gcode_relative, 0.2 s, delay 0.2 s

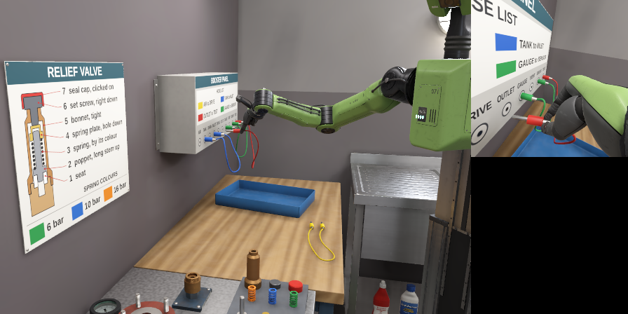R 418 -645 348, 25 -48 -84, -53 -80 30, 0, tips 14 36 124, 16 55 126, 7 45 65, -10 42 57. Base. Camera 1008 879 599, -34 -92 -22, -94 34 1

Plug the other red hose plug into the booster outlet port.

G91 G1 X1.6 Y-1.7 Z0.4 A1.6 B-1.4 C-2.6 S0.0
